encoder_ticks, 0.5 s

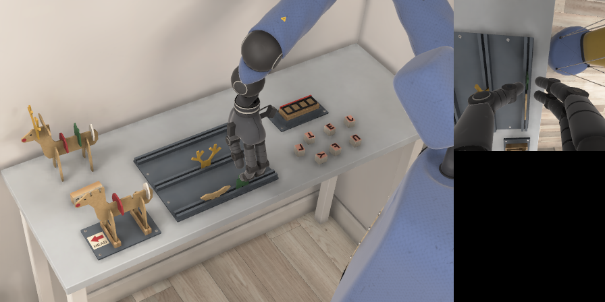R joints 126 31 -121 131 -60 19 28, 547 -102 81, -7 3 -100, -93 36 8, 20, tips 0 -22 176, 15 20 178, -15 20 178. Torso joints 544. Camera -151 1002 1416, 40 -59 -70, -79 -61 5
3479,2399,672,3543,1365,2268,2368,20,0,-22,176,15,20,178,-15,20,178,544

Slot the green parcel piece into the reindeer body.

3458,2396,665,3541,1368,2245,2359,8,0,-16,175,15,16,177,-15,16,177,544
